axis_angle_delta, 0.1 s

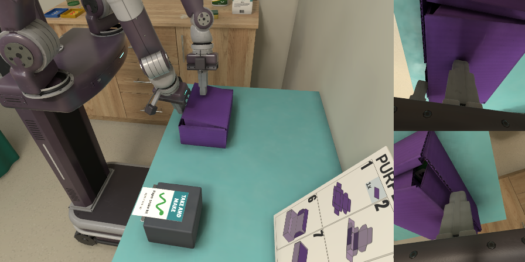R 378 -49 89, 14 39 -91, -97 24 -4, 0. L 437 30 111, 5 -30 -95, 100 -1 5, 0. Base. Camera 572 -717 599, -16 73 -66, 98 18 -4

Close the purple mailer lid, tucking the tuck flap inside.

right position: -0.1 0.0 -0.3; rotation: -0.19 0.98 0.05 0.4
left position: -0.1 0.0 -0.4
